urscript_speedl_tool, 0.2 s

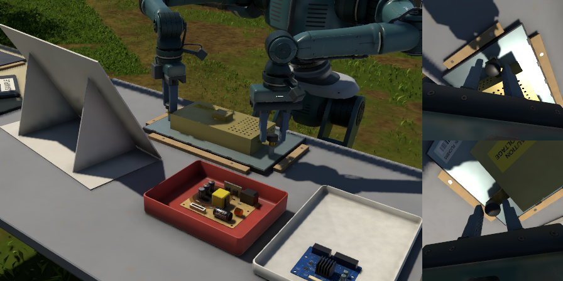R -94 458 1144, 1 100 0, 42 0 -91, 35. L 157 458 965, 1 100 0, -99 1 -14, 35. Base. Camera 520, 1 44 90, 100 -3 0

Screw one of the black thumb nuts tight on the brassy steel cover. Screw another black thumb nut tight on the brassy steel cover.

speedl(in_tool([0.000, 0.000, 0.000, -0.03, -0.01, -2.06]), a=5) # right
rq_move(174) # right
speedl(in_tool([0.002, -0.001, -0.002, 0.02, 0.00, -2.13]), a=5) # left
rq_move(173) # left
set_base([0.000, 0.000, 0.00])
